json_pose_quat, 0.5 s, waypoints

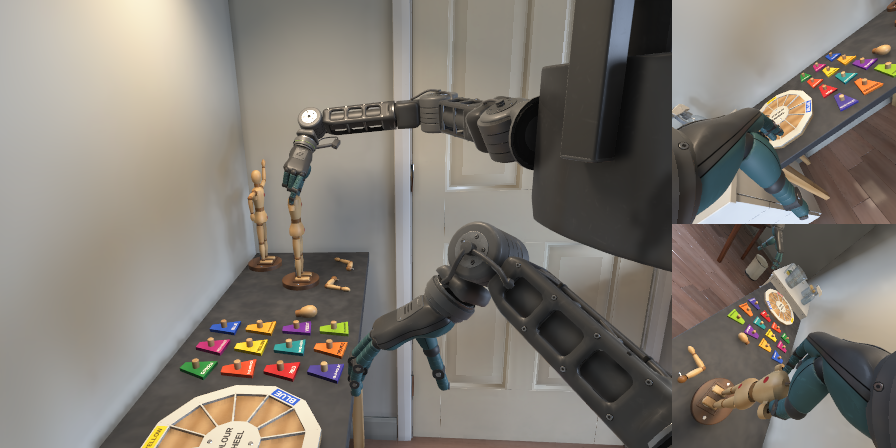R 396 -683 257, 27 -13 -95, 42 91 -1, 29, tips 15 16 124, 14 75 125, 7 45 63, -10 43 55. L 390 -1 136, 0 -3 -100, -90 43 -1, 96, tips 15 12 123, 21 -106 124, 4 -106 125, -13 -107 122. Camera 607 481 524, -26 -92 -28, -96 28 -5
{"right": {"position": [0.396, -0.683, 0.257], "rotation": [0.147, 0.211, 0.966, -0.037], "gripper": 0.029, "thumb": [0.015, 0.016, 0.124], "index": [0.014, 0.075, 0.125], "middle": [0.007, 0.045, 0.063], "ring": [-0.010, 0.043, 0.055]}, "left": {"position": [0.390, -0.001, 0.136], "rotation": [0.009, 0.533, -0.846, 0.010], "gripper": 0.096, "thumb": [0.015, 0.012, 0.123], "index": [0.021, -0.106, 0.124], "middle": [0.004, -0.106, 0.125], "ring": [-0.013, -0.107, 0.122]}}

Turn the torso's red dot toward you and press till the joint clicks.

{"right": {"position": [0.395, -0.683, 0.260], "rotation": [0.142, 0.215, 0.965, -0.042], "gripper": 0.013, "thumb": [0.015, 0.028, 0.123], "index": [0.017, 0.063, 0.123], "ring": [-0.010, 0.042, 0.057]}, "left": {"position": [0.389, 0.000, 0.136], "rotation": [0.009, 0.533, -0.846, 0.009]}}
